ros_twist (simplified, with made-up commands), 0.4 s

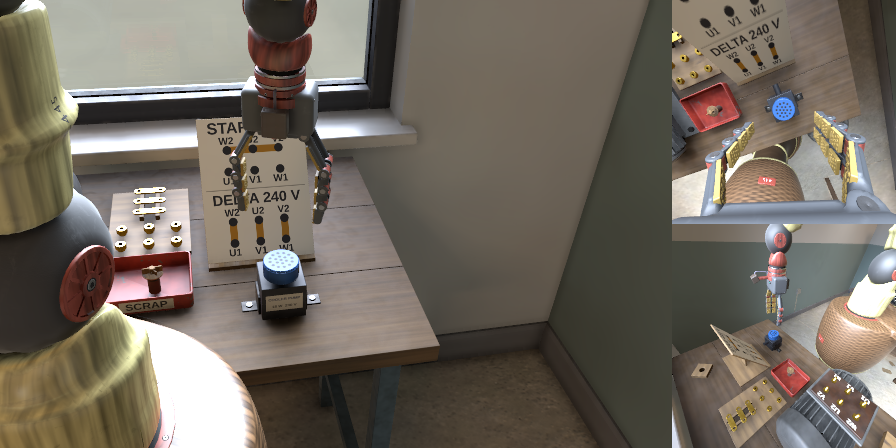R 475 -7 192, 0 0 -100, 23 -97 0, 95. Base. Camera -241 -322 718, 77 25 -58, 34 -94 5

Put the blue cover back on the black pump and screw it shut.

twist: {linear: {x: 0.000, y: 0.000, z: 0.013}, angular: {x: 0.00, y: 0.00, z: 0.00}}
gripper: {position: 0.095}
cmd_vel: {linear: {x: 0.000, y: 0.000}, angular: {z: 0.000}}
